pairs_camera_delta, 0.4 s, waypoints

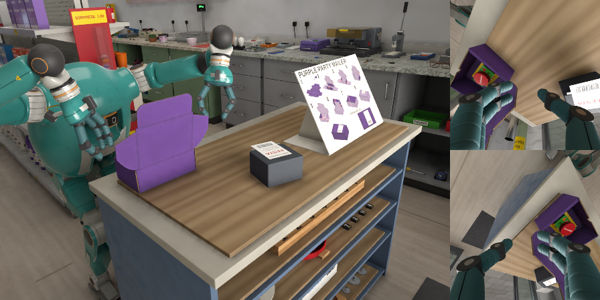R -309 -5 857, 33 80 50, 0 -53 85, 40, tips 0 -29 145, 12 28 147, -12 28 147. L -32 -115 1081, -10 98 14, 99 11 -5, 40, tips 0 29 145, 12 -28 146, -12 -28 146. Base. Camera 513, -5 -91 -41

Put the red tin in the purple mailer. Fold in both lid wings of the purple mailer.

R: position x=+27 y=-3 z=+25 rotation rx=-0.1 ry=+0.1 rz=+0.0 grip=+1 thumb thumb_x=+0 thumb_y=+0 thumb_z=+0 index index_x=+0 index_y=+0 index_z=+0 middle middle_x=+0 middle_y=+0 middle_z=+0 | L: position x=-25 y=+18 z=-21 rotation rx=-0.1 ry=-0.1 rz=-0.1 grip=+1 thumb thumb_x=+0 thumb_y=+0 thumb_z=+0 index index_x=+0 index_y=+0 index_z=+0 middle middle_x=+0 middle_y=-1 middle_z=+0 | base forward=+0 left=+0 turn_left=+0.0
